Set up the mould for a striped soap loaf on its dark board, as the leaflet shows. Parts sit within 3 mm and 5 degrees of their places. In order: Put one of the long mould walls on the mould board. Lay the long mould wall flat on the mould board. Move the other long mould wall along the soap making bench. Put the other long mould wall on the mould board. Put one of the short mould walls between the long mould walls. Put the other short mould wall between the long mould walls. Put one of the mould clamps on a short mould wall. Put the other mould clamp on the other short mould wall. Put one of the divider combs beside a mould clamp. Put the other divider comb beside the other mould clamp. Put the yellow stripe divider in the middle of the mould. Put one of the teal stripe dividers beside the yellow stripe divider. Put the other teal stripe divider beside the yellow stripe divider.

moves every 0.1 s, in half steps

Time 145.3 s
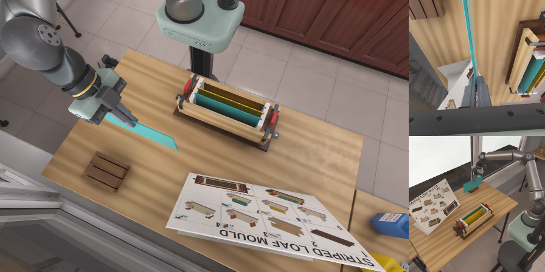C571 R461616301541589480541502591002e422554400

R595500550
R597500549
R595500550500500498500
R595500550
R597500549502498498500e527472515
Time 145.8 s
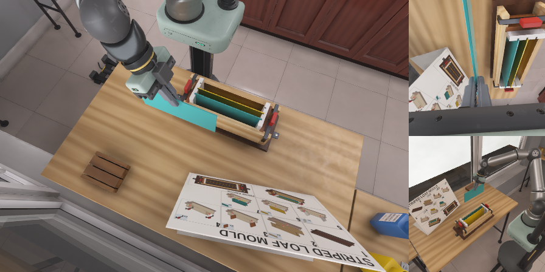C571 R487616315541589480541502591002e430542408

R597500549
R595500550502500498500
R595500550500500498500
R594502548500500498500
R592504546
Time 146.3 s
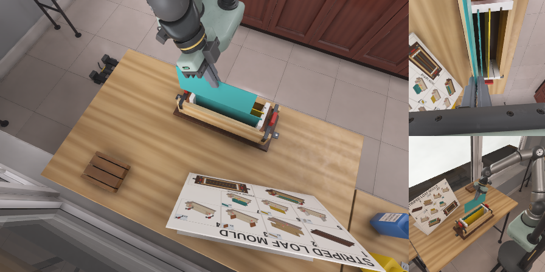C571 R513617329543588480541501591002e440534412

R583506544
R570510536
R545516524
R521518512
R507512503502500498500
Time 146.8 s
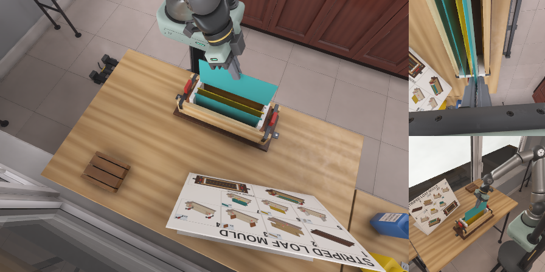C571 R526620337543588480541500591002e449530412

R502506500
hold
hold
R500500500
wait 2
R498506500
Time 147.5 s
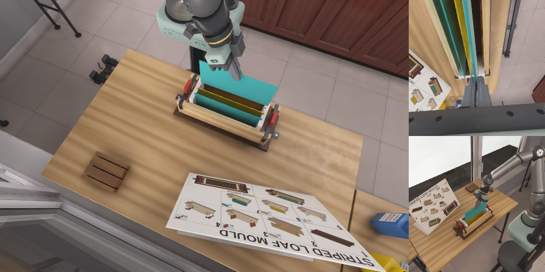C571 R526621337544588481541500591002e449531411

R498512500498498500500
R498514500
R496510501500500502500
R498508500
R500508500501500504500
